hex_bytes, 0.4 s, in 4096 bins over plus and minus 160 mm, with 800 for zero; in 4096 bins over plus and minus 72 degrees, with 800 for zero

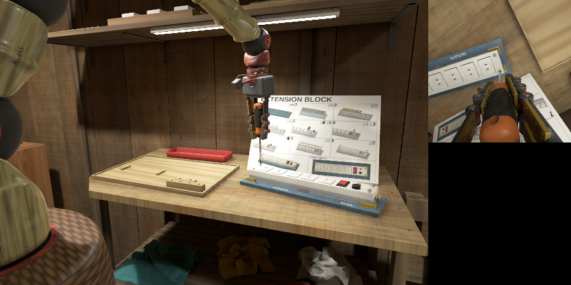R 144 170 911, 7 100 7, -59 -1 81, 27. Base. Camera 1130, 0 21 98, 100 2 0

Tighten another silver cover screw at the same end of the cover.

8137E48008097F7D8BFFF800800800
